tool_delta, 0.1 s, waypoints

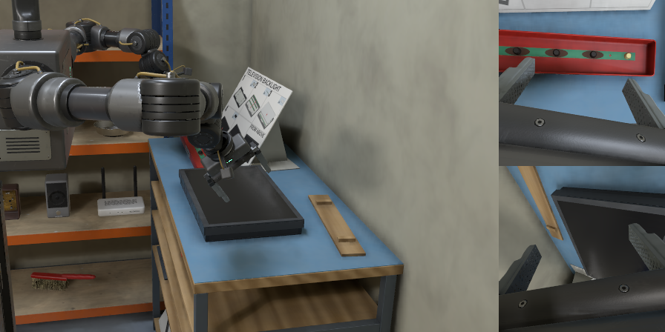R 7 533 1422, 44 77 46, -80 57 -19, 110. L -193 555 2064, 50 86 3, 6 0 -100, 110. Camera 1519, 1 33 94, 100 -3 0

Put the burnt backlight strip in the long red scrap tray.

done
